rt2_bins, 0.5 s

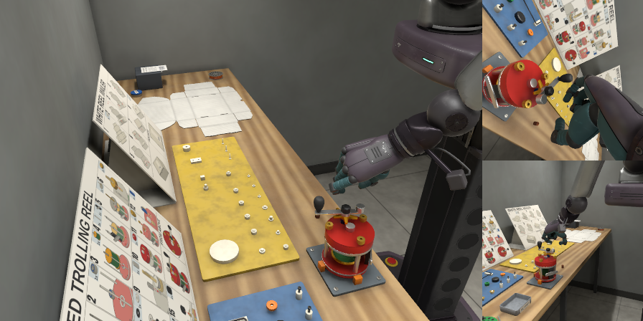R 334 191 156, 7 -48 -87, 99 15 0, 18, tips 17 24 107, 17 70 108, 6 44 73, -10 40 63, -22 39 56. Base. Camera 629 773 614, -11 -84 -53, -99 15 -3

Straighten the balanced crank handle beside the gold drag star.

0 138 131 131 146 131 174 208 128 129 127 128 127 128 128 128 128 128 128 130 129 128 129 128 128 128
